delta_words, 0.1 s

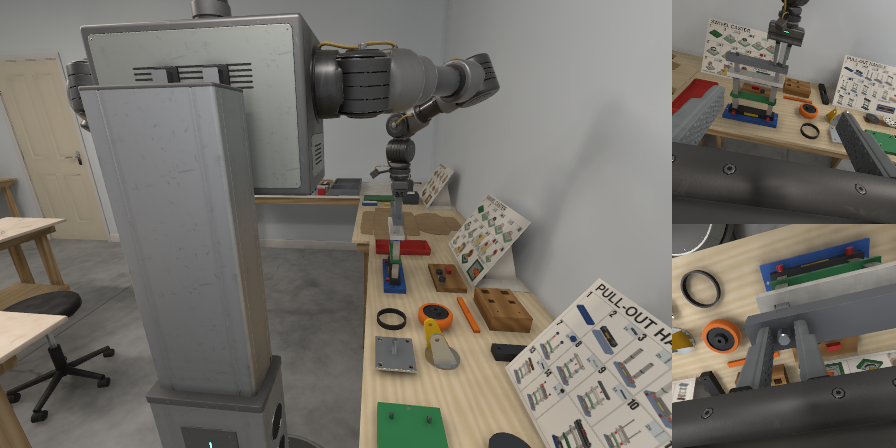R 207 303 984, 1 100 0, 13 0 99, 22. L -236 171 1032, 98 15 -11, -11 0 -99, 110. Base. Camera 1353, -1 33 95, 100 2 0

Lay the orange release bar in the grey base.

R up 12 L right 0 B500500500
